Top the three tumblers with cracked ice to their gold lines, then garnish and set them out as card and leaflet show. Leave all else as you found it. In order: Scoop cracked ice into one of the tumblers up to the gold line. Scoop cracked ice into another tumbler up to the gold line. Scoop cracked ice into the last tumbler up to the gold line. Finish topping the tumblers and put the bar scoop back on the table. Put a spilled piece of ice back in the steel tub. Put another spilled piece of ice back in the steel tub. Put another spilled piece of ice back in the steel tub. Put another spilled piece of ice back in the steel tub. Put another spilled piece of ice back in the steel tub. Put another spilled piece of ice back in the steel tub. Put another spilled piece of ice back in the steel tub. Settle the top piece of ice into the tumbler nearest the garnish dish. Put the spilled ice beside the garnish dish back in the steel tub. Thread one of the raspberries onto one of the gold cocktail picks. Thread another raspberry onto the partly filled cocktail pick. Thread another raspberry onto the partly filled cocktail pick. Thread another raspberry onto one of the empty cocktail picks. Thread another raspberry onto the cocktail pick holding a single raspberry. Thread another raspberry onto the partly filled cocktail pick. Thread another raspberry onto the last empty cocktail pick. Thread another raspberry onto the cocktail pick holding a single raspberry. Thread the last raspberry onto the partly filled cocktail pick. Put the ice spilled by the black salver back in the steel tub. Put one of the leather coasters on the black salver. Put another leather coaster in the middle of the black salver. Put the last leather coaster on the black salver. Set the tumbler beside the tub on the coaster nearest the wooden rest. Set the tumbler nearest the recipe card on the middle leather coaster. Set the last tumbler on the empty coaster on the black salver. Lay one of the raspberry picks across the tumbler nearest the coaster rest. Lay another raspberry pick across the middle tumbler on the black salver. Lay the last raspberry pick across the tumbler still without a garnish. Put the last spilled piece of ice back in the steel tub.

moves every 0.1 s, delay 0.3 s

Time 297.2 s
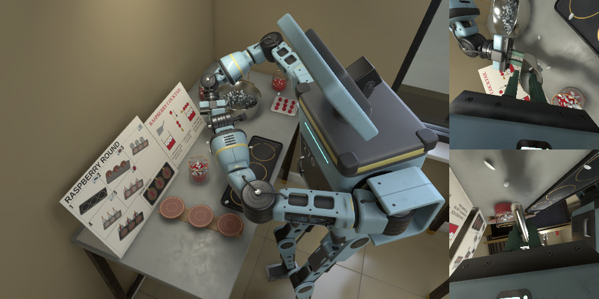C547 R491749505511555418599499513015e552685567 L494726491491569572510573432022e524692378

L501493494
L501487488e497490487
L502482484
L502481483
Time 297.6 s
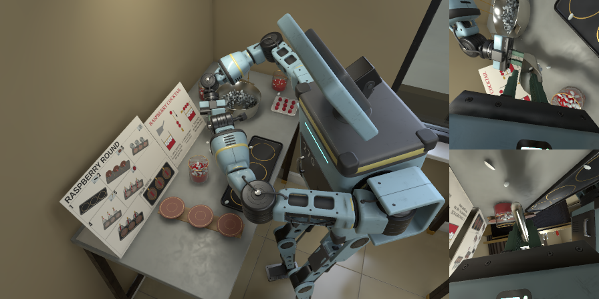C547 R491749505511555418599499513015e552685567 L494725491491569572510573432025e524691378

L502484486
L501491492
hold
L500500500
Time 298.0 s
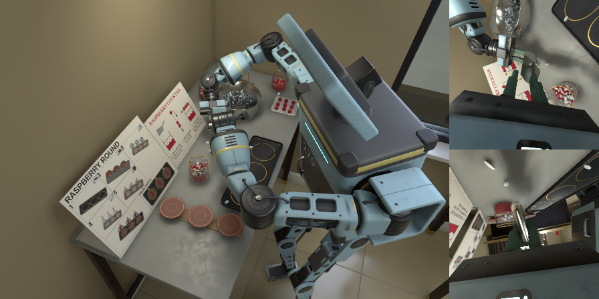C547 R491749505511555418599499513015e552685567 L495718483490569572510573432025e523687371

hold
hold
L502502499501497497500
L503505498501495495503
L505508496501493492500
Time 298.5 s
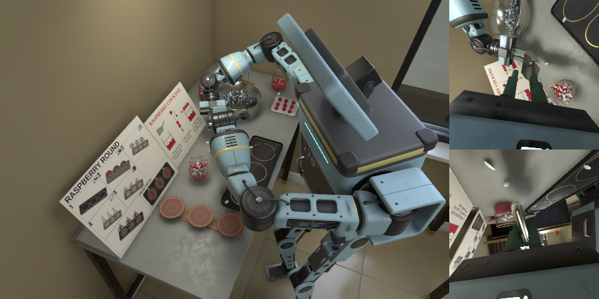C547 R491749505511555418599499513015e552685567 L495716482491569572510573432025e523686369

L506510494501490489503
L506511493501489488500
L506511495502489489500
L505512500501492492500e500504497
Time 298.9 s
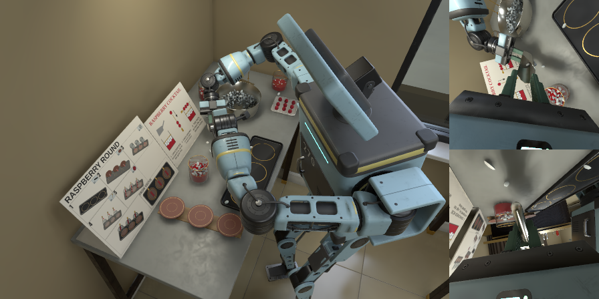C547 R491749505511555418599499513015e552685567 L496719481491568572523572435031e523688368

L502513505500495495500e500503504
L500512510e501505509
L499513513500499499500e502507513
L498514514e502507514
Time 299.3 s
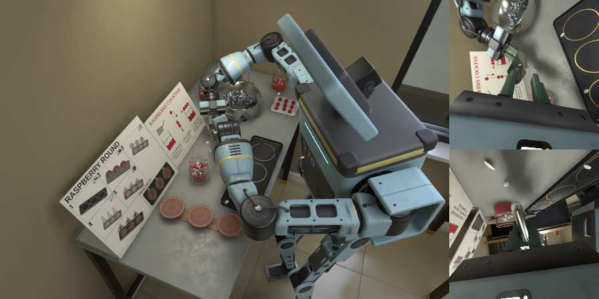C547 R491749505511555418599499513015e552685567 L499724480491568572542569441031e523690365

L498514514
L498513514
L498512513
L499511511
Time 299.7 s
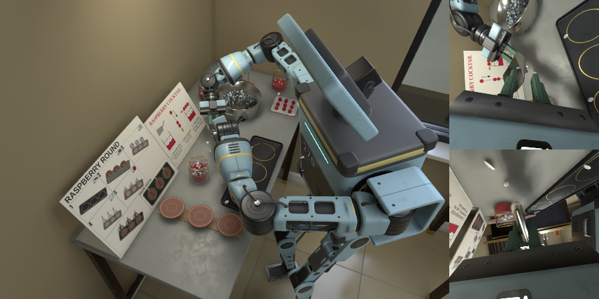C547 R491749505511555418599499513015e552685567 L498730485491569572544568441031e524693370

L500508508
L499504504
hold
hold
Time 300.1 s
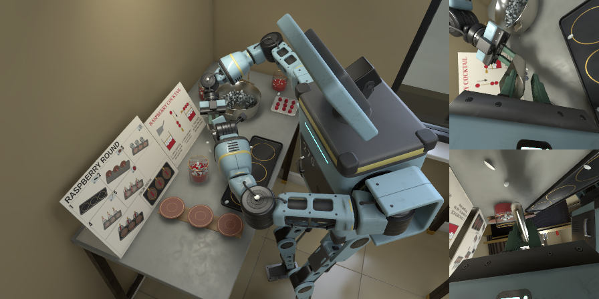C547 R491749505511555418599499513015e552685567 L498735491491569572544568441031e525696377

L500500500500500500496
hold
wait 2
L500500500500500500496
L500500500500500500496
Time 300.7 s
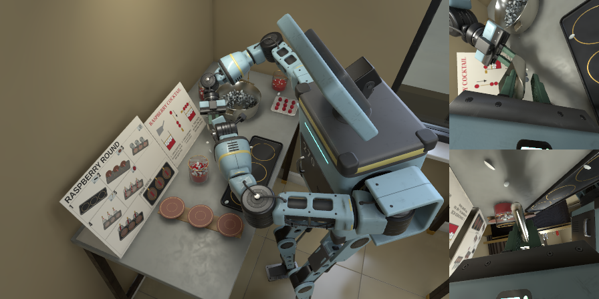C547 R491749505511555418599499513015e552685567 L497736491491569572544568441031e525697378

L500500500500500500496
L500500500500500500496
L500499500500500500496
L500499500500500500496
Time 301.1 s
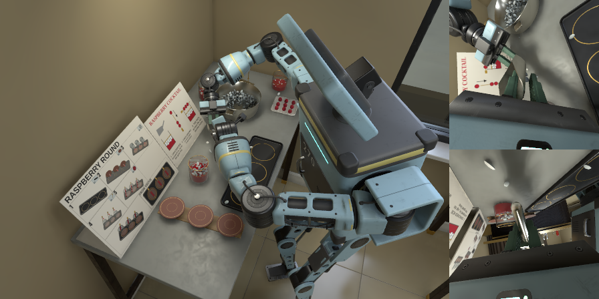C547 R491749505511555418599499513015e552685567 L497736491491569572544568441021e525697378

L500500500500500500496
L500500500500500500496
hold
L500499500501500500497
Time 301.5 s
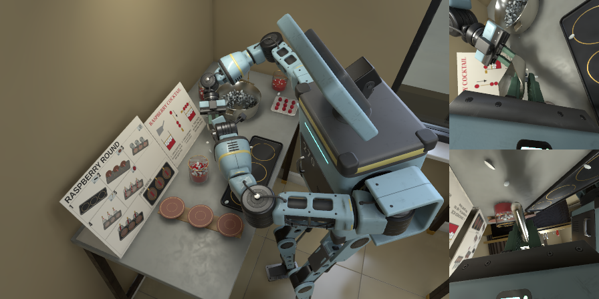C547 R491749505511555417599499513015e552685567 L497735491491569572544568441013e525697378

hold
L500500500500500500497
hold
hold
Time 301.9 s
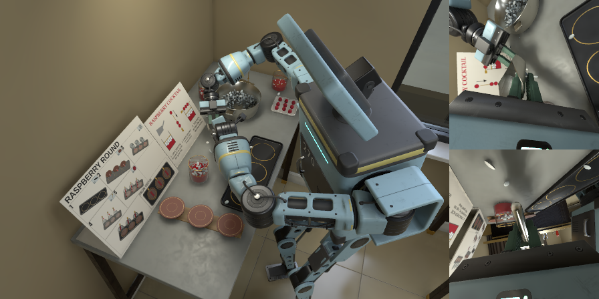C547 R491749505511555418599499513015e552685567 L497735491491569572544568441011e525697378

L500499501501500501500
hold
L500500500
hold
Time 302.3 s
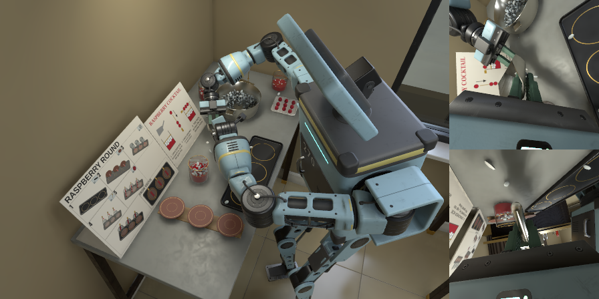C547 R491749505511556418599499513015e552685567 L497736491491569572544567441010e525697378

hold
hold
hold
hold
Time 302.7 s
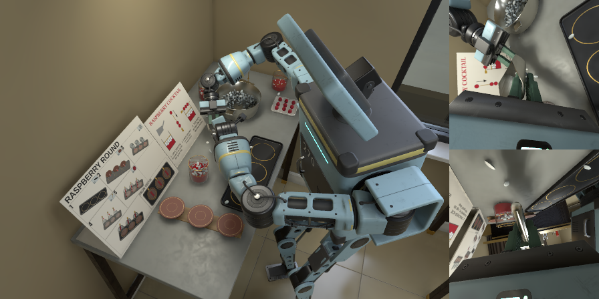C547 R491749505511556418599499513015e552685567 L497736491491569572544568441010e525697378

hold
hold
hold
hold
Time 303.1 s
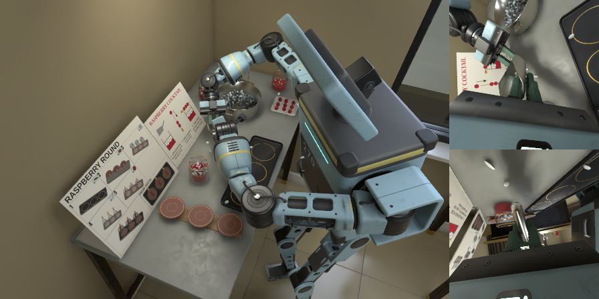C547 R491749505511556418599499513015e552685567 L497736491491569572544568441010e525697378

hold
hold
L500498499
L501495496
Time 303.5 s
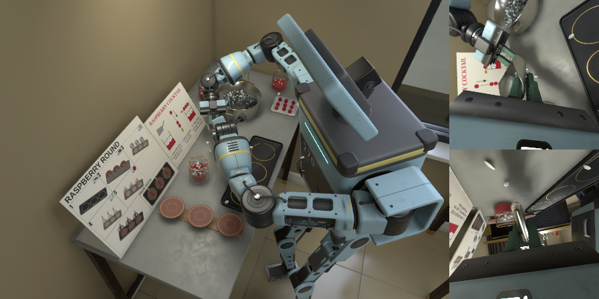C547 R491749505511556418599499513015e552685567 L497736491491569572544568441010e525697378

L501492493
L501491491
L501490490
L501490490
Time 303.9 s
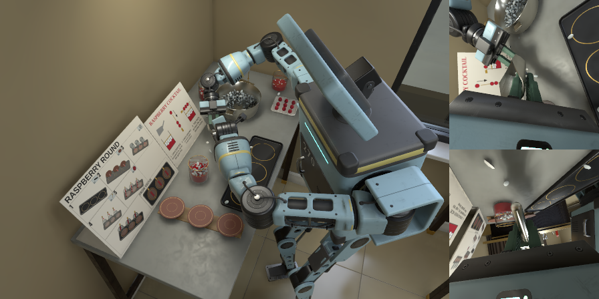C547 R491749505512555417599500514015e552685567 L498734490491569572544568441010e525696377

L501490490
L501490490
L501490490e498492489
L501491490
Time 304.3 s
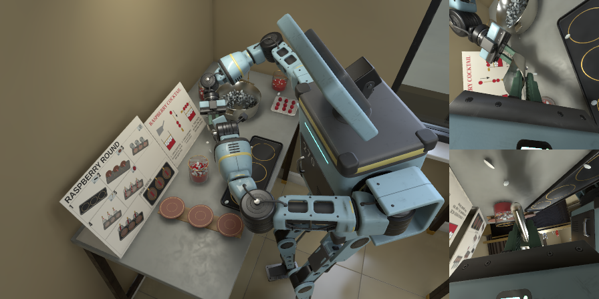C547 R491749505512555417599499513015e552685567 L498730486490569572544568441009e524695373

L502491491
L501491492500501501500
L498491496499504504500
L495491501499508508500
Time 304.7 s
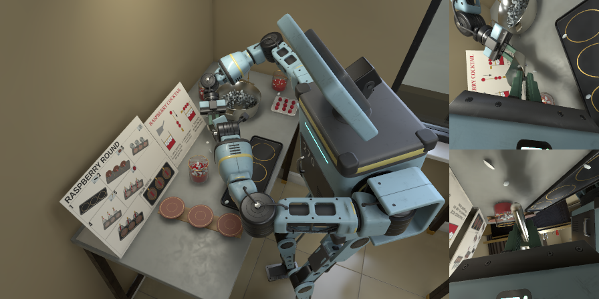C547 R491749505511555417599499513015e552685567 L498727482490568572544568441009e523692368

L494491505499511511500
L493491507498512512500
L493494509498511511500
L494499511499509509500
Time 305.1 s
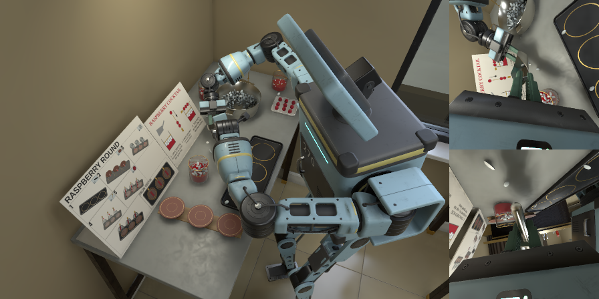C547 R491749505511555418599499513015e552685567 L497722481491568572533571437009e523690366

L496507514500505506500
L497512516
L498513514
L499510510
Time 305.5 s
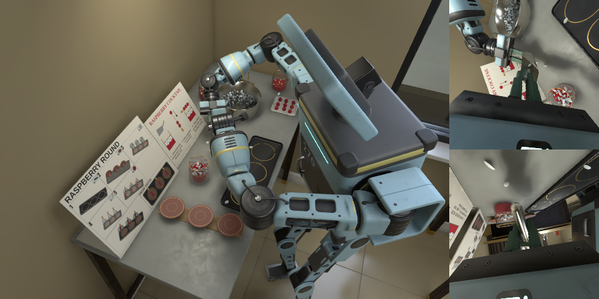C547 R491749505511555418599499513015e552685567 L494721485491569572511573432009e523689372

L499505505
hold
hold
hold
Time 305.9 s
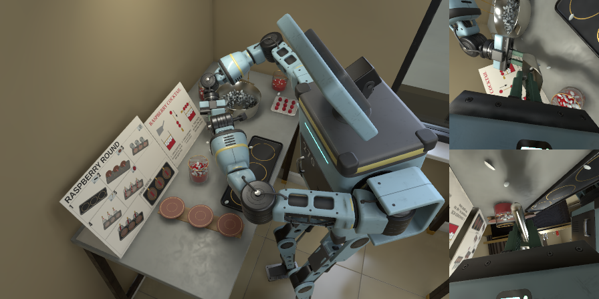C547 R491749505511555418599499513015e552685567 L494726491491568572510573432009e524692378

hold
L500500500500500500513
hold
hold
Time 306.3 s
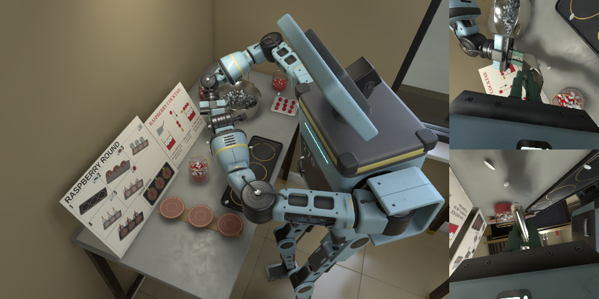C547 R491749505511555418599499513015e552685567 L494726491491568572510573433009e524692378

hold
hold
hold
hold
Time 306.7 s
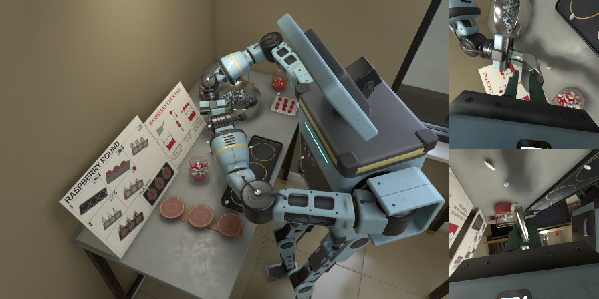C547 R491749505511555418599499513015e552685567 L494726491491568572510573433022e524692378

L500500500500500500503
hold
L501498498
L501495495
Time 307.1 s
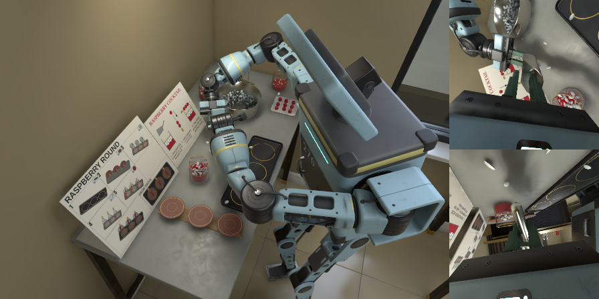C547 R491749505511555418599499513015e552685567 L494726491491568572510573433023e524692378

L501490490e498491490
L502484485e497487484
L502481483
L502483484
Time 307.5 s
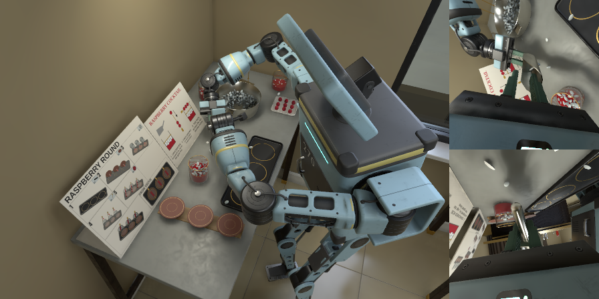C547 R491749505511555418599499513015e552685567 L494724489491568572511573433025e524691377

L501488490
hold
hold
L500500500
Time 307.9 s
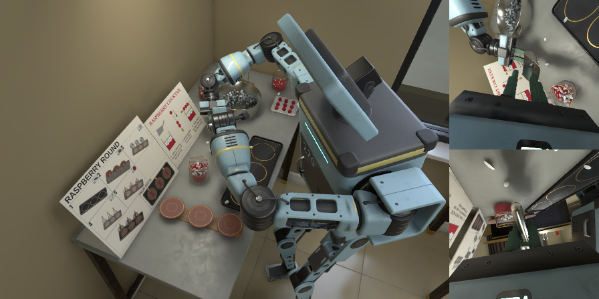C547 R491749505511555418599499513015e552685567 L495716482490568573511573433025e523686370

hold
R501500499 L500499499
R504502493 L501495495
R509505486 L502490488499501500500
R516510476 L502486477498502500500
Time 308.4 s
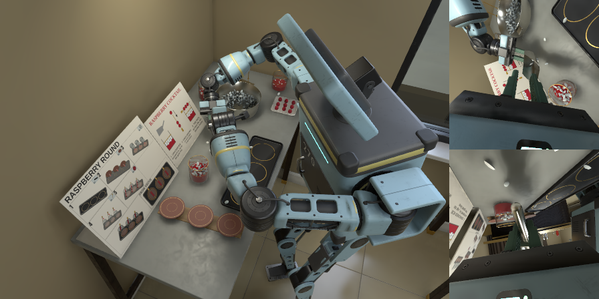C547 R491749505511555418599499513015e552685567 L495716482491568572511573433025e523686369

R523513468 L503484467497503500500
R527513464 L503486457494506500500
R529512464 L504491450491508499500e503488468
R533509466 L504494447489509499500e504487468
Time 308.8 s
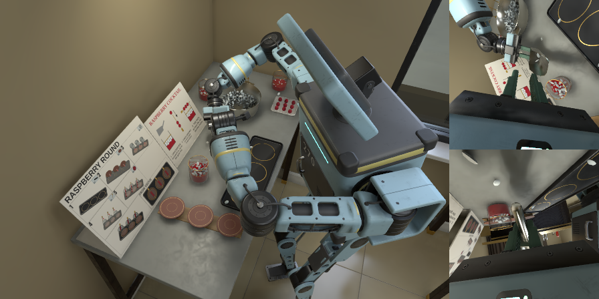C547 R497753497511555418599499513015e552685567 L495711475492570571509572431025e523684364

R537505469 L504495446489510500500e506489469
R540499475 L504496445488511500500e507490471
R541493482 L503495444488510501500e508489472
R537486494 L503496444488510501500e509490473
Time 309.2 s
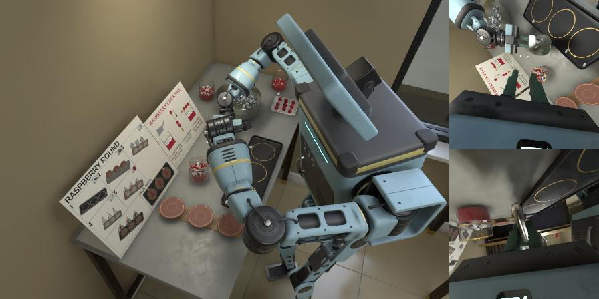C547 R511757481511555417599500513015e554685568 L497708453500579562501562421025e524679350

R528479507 L502495445488510501500e511489474
R515474522 L502495445489510502500e512489475
R502473531 L502496444489510502500e513489474
R491479530 L502496444488510502500
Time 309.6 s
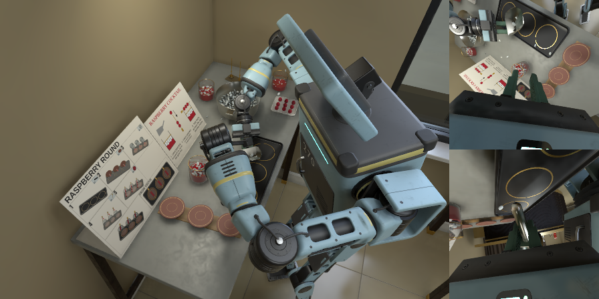C547 R527753476511555417599500513015e562682570 L498705428507588547488547413025e528675337

R485487520 L502496444488510503500
R485497500 L501495444489510504500
R489505483 L500495444489510504500
R493507479 L500494444489510504500e518490477
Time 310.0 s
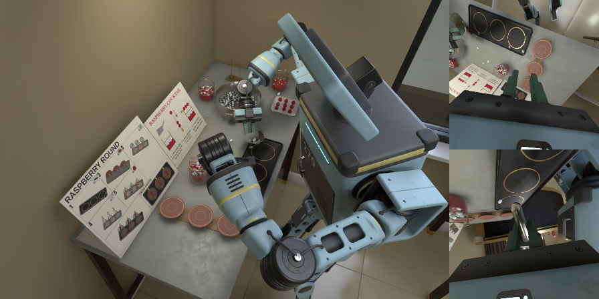C547 R527743487511556418599500513015e576676571 L500703404509595530473531409025e534671325

R497506484 L500494445489509504500
R500503492 L501494447490509505500e522487478
L501495453491509505500e523485480
L501496465493506503500e517490486
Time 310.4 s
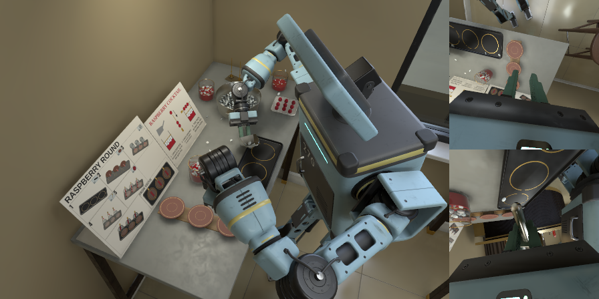C547 R523745481511555417599499513015e569678571 L500701379506599513458515411025e541667314

L500498478495503502500
L499499490
hold
hold
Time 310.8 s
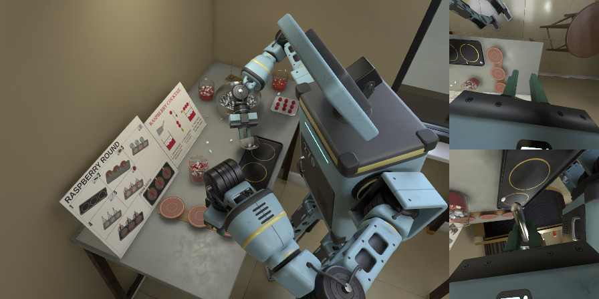C547 R523745480511555417599500513015e568679571 L500699361501600502448502415025e551663306

hold
B499499497
B498497487
L500500501500501500500 B497495474
B495492462
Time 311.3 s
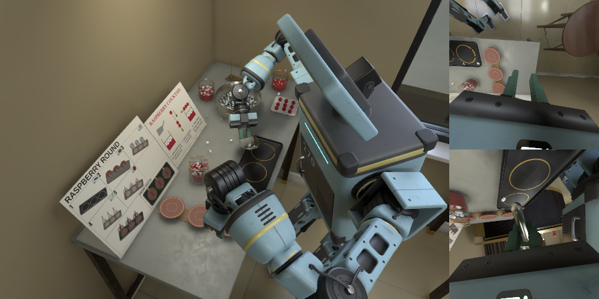C547 R523745480511555417599500513015e568679571 L500699359500600500447500415025e552662305

L500500501500500500500 B493490451
B492488441
B491487434
L501499500 B490486429
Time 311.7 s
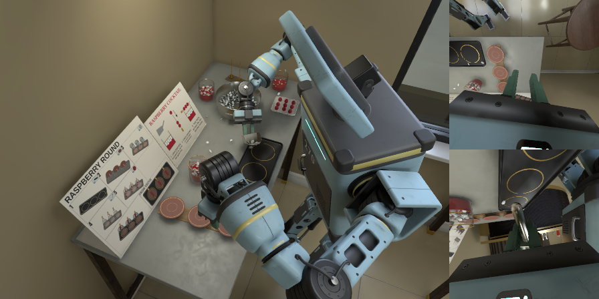C547 R528745488505555417600500506015e579679575 L496699368500600500441500420025e544662311

B490485427
B490485426
B490486427
B491486431
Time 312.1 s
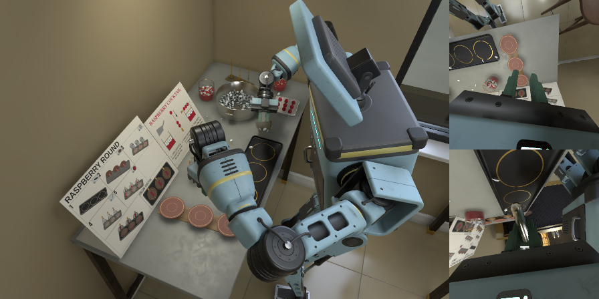C547 R541745504491555417599500489015e611679582 L490699392500600500428500431025e524662330

B492487438
B493489446
B494491456
B495494467
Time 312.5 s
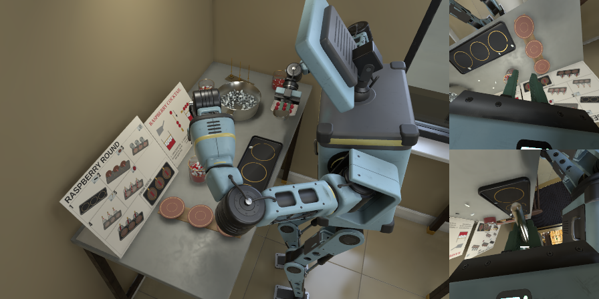C547 R566745524470555422593500464015e649679582 L488698428500600500413500451025e507662356

B497496479
hold
hold
hold
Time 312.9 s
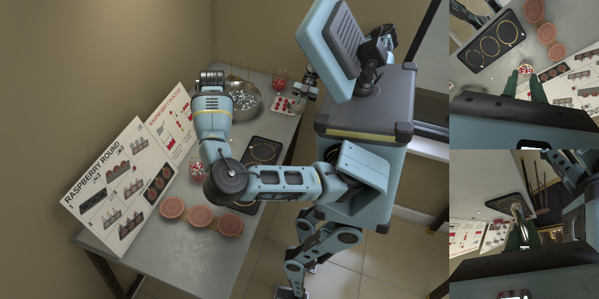C547 R582745532460555427587500451015e672679578 L492698448500600500407500464025e500662374

hold
hold
hold
hold
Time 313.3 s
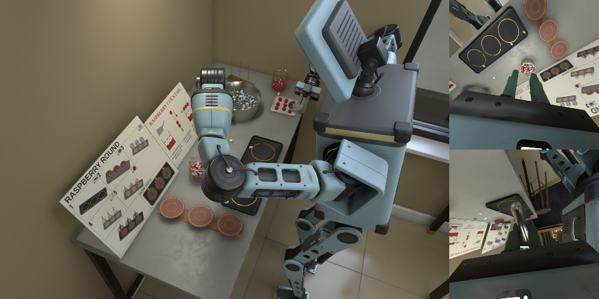C547 R583745532459555428587500450015e674679577 L492699450500600500406500465025e500662375

hold
R500500499501497500500
R500501498501493500500
R499502496502488500500
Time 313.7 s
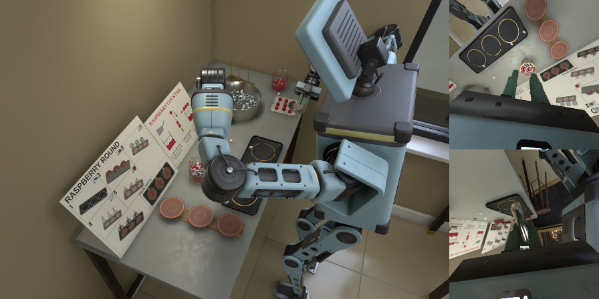C547 R583745532459555428587500450015e674679577 L492699450500600500406500465025e500662375

R498503496503484500500
R498503496504482500500
R499503495504482500500
R499503495503482500500
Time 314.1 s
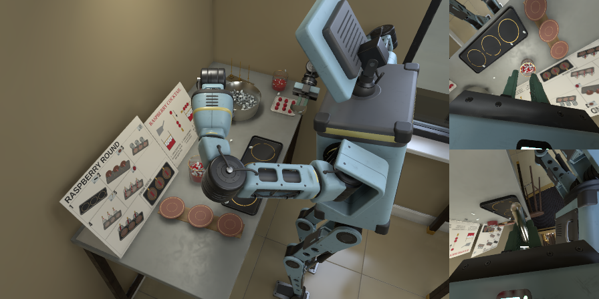C547 R583746531469557424593501463015e670680579 L492699450500600500406500465025e500662375

R499503496503482500500
R499503496503481500500
R499503496504482500500
R499503497504482500500
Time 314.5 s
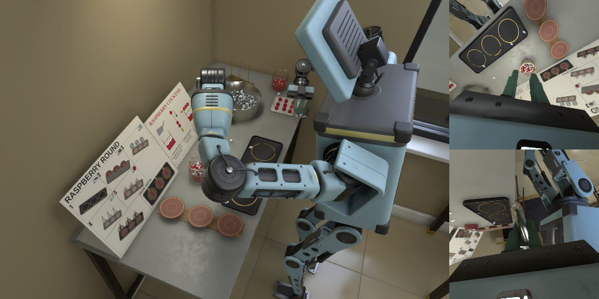C547 R582747529491561422599502490015e659685584 L492699450500600500406500465025e500662375

R498503498503482501500
R498503497503482501500
R499503497503482501500
R499504497503482501500e472503502
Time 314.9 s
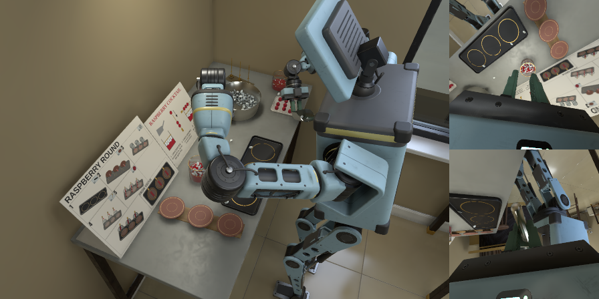C547 R582749528512566426598502518015e647688587 L492699450500600500406500465025e500662375

R498504497503482502500
R497503498503482502500
R498503497503482502500
R498504497503482502500
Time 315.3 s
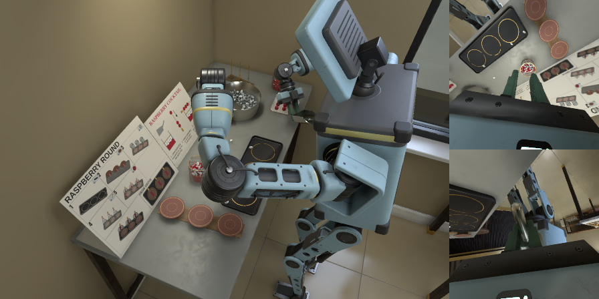C547 R581751526531569435589503545015e635691588 L492699450500600500406500465025e500662375

R498504498502482502500
R497504498502482502500
R497504498502482503500
R497504498502482503500
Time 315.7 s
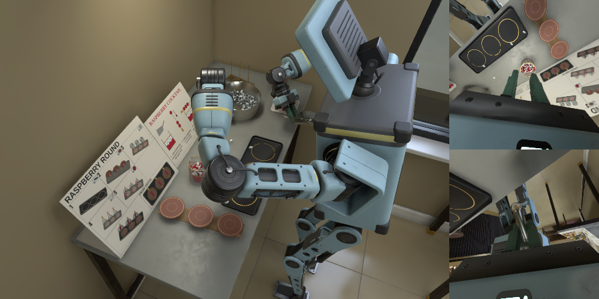C547 R580752525545573449573503568015e623693588 L492699450500600500406500465025e500662375

R497504498502482503500
R496505498501482503500e478500494
R496505498501482503500
R496505497501482503500
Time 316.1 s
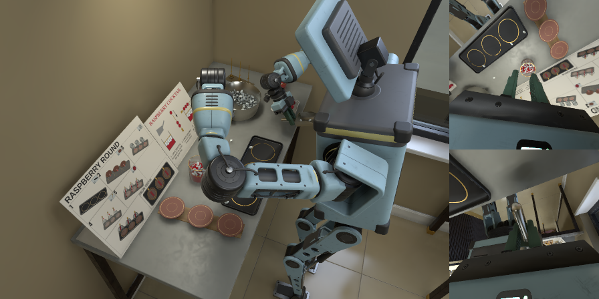C547 R579754524554577465551503586015e613695586 L492699450500600500406500465025e500662375

R497505497501482503500
R496505498500482503500
R496505498500482503500
R497506497500482504500
